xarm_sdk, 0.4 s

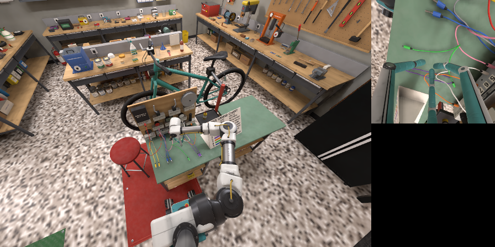R 537 -137 147, -4 -9 -99, 100 -1 -4, 18, tips 0 -29 200, 6 3 199, -11 2 201. Base. Camera 13 -29 1165, 57 -17 -80, -30 -95 -1
arm.set_servo_cartesian([536.7, -136.9, 147.1, -177.7, 5.3, 89.4])
arm.set_gripper_position(88)
arm.move_thumb(0.0, -28.6, 199.6)
arm.move_index(5.7, 3.5, 199.4)
arm.move_middle(-10.9, 2.1, 200.9)
base.move(0.0, 0.0, 0.0)

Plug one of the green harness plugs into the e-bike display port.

arm.set_servo_cartesian([466.1, -171.0, 90.9, -176.3, 20.1, 40.4])
arm.set_gripper_position(89)
arm.move_thumb(0.0, -28.0, 199.5)
arm.move_index(4.8, 3.0, 199.4)
arm.move_middle(-10.9, 2.3, 201.1)
base.move(0.1, 0.0, 0.0)
